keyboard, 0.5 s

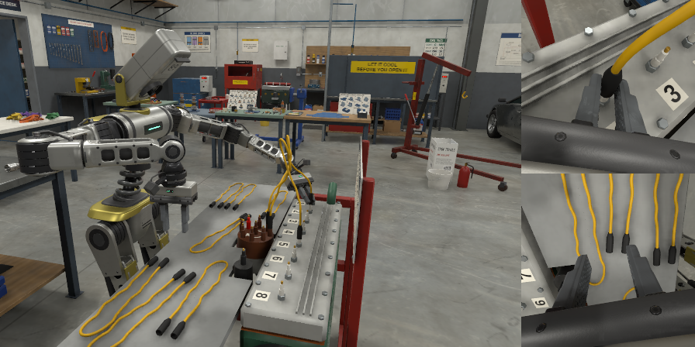R -216 414 891, 0 100 0, -99 0 17, 41. L 209 531 1416, 41 60 -69, -86 0 -51, 16. Base. Camera 610, 0 28 96, 100 -2 0

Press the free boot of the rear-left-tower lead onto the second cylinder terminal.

L> x16
